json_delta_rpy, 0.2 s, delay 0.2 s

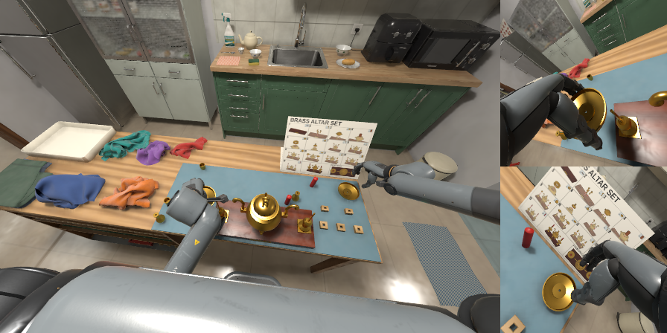R 589 -441 138, 4 1 -100, 97 26 4, 52, tips 17 12 123, 27 81 125, 6 81 125, -13 40 67. L 380 213 213, 5 1 -100, -88 -47 -5, 96, tips 17 11 123, 29 -105 124, 6 -102 125, -17 -98 121. Base. Camera 124 8 772, 60 7 -80, 11 -99 0

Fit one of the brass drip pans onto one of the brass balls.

{"left": {"position": {"x": 1.9, "y": -19.5, "z": -1.2}, "rotation": {"roll": -0.5, "pitch": -0.5, "yaw": 0.0}, "grip": 0.86}}
